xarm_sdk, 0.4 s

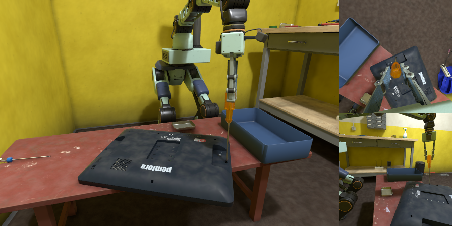R 771 -69 260, 15 -2 -99, 80 -59 13, 32. Camera 1342 -416 443, -91 22 -36, 24 97 -1
arm.set_servo_cartesian([771.0, -69.4, 259.7, 172.3, -4.0, 54.0])
arm.set_gripper_position(195)

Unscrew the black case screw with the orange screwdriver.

arm.set_servo_cartesian([765.6, -68.1, 256.2, 171.6, -1.0, 77.1])
arm.set_gripper_position(0)
